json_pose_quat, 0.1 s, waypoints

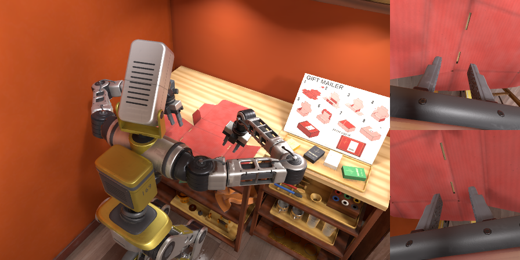R 394 -156 81, 1 29 -96, 0 -96 -29, 44. L 395 143 80, 0 -29 -96, -1 -96 29, 44. Base. Camera -462 -555 1036, 61 42 -67, 55 -83 -2
{"right": {"position": [0.394, -0.156, 0.081], "rotation": [0.148, -0.989, 0.002, -0.005], "gripper": 0.044}, "left": {"position": [0.395, 0.143, 0.080], "rotation": [0.146, 0.989, -0.003, 0.002], "gripper": 0.044}, "base": [0.000, 0.000, 0.000]}

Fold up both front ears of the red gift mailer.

{"right": {"position": [0.329, -0.182, 0.062], "rotation": [0.147, -0.989, 0.002, -0.002]}, "left": {"position": [0.335, 0.166, 0.061], "rotation": [0.146, 0.989, -0.004, -0.001]}}
